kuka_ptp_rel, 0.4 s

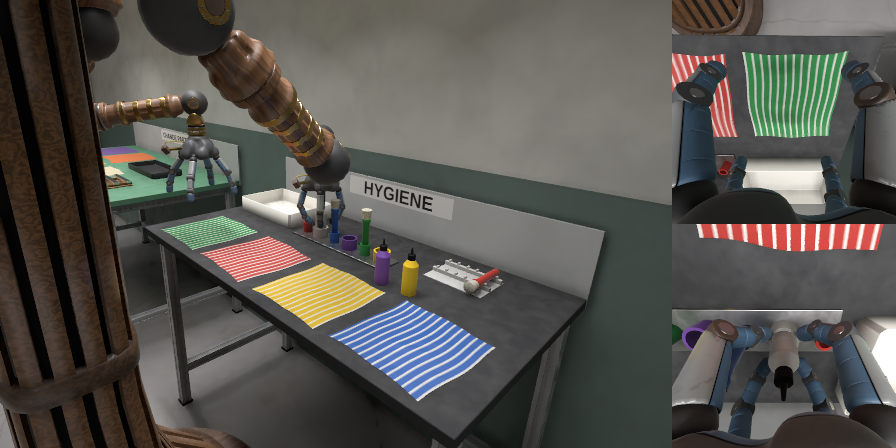R joints -8 50 -53 61 38 -95 8, 707 160 71, 0 0 -100, 71 70 0, 57, tips 0 -38 179, 38 0 179, 0 38 180, -37 0 179. L joints 100 63 -103 132 61 -99 -13, 420 451 169, 0 0 -100, -71 71 0, 195, tips 0 110 179, 110 0 179, 0 -110 179, -110 0 179. Torso joints 463. Base. Camera -211 -835 529, 67 67 -33, 71 -70 2

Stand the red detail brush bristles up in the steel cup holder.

R: PTP_REL {A1 0.29, A2 0.12, A3 0.17, A4 1.10, A5 0.05, A6 -1.04, A7 0.28}
R: GRIP(59.4)
R: SET_ring({ring_x -1.6, ring_y 0.0, ring_z -0.1})
